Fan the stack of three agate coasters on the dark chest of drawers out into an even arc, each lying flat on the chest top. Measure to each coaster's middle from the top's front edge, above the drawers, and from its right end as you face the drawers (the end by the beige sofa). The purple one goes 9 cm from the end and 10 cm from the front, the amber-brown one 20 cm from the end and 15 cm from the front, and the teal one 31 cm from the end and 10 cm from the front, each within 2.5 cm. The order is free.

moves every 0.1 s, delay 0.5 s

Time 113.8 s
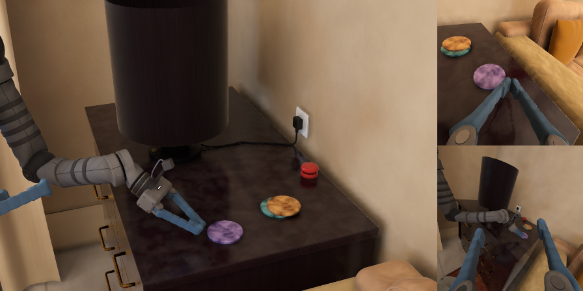C528 R408643477553509584578457455124e311688443 L493705529578556471465500406015e375693592

L514499511503500506529
L508500506
hold
hold
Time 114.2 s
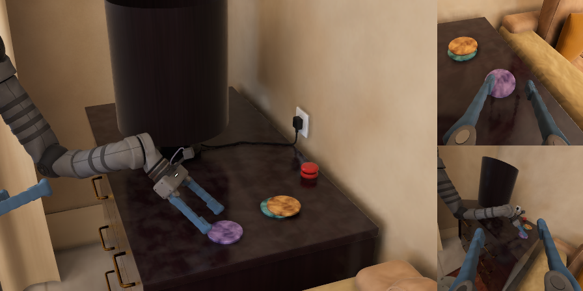C528 R408643477553509584578457455124e311688443 L502703537569567473464500407094e387688592

hold
L506509498
L511518496
L514526495
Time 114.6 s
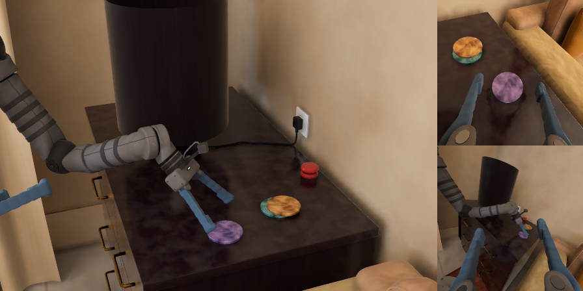C528 R408643477553509584578457455124e311688443 L505703539566571475464500407123e392685591

L512527495
L508522497
L504517498
hold
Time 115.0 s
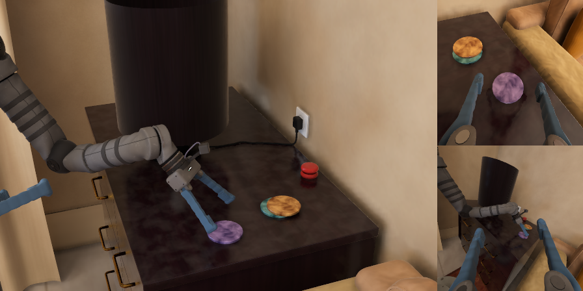C528 R408643477553509584578457455124e311688443 L507705539566571475464500407123e393684591

L500505500
hold
L500501500500500500460
L500500500500500500460
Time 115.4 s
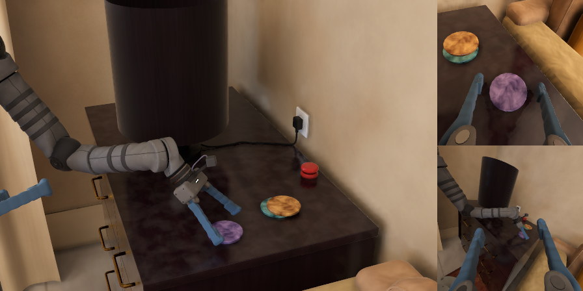C528 R408643477553509584578457455124e311688443 L510713538566571475464500407123e395683592

L500500500500500500460
hold
L500500500500500500460
L500500500500500500460
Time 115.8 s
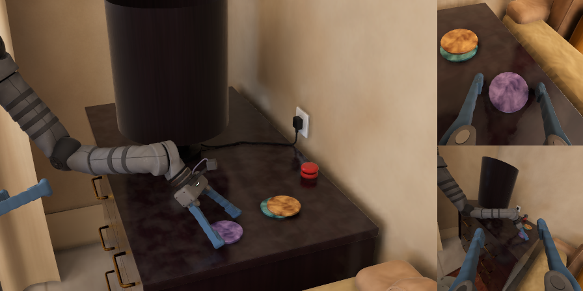C528 R408643477553509584578457455124e311688443 L510714538566571475464500407123e394684592

L500499500500500500490
L498494499500500500490
L495487497500500500490e497501494
L487482493e492504491
